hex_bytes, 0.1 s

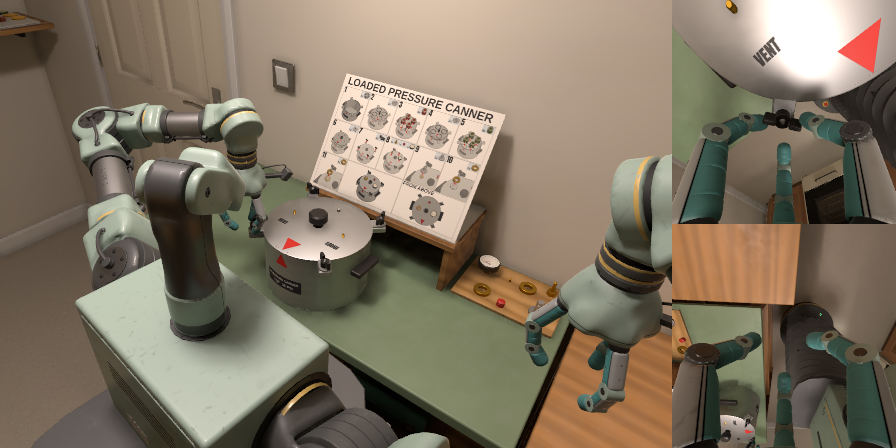R 300 443 349, 0 100 0, -90 0 -44, 59, tips 0 -38 146, 32 19 146, -32 19 146. L -173 599 851, 0 100 0, 69 0 -72, 40, tips 0 29 146, 22 -16 146, -24 -14 146. Base. Camera 771, 2 57 82, 100 -4 0

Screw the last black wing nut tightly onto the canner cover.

7FB8007FF8008008009588008008008008008008008008007FF83878D7F58017AEA9A8008128018128057FE800800800800800800
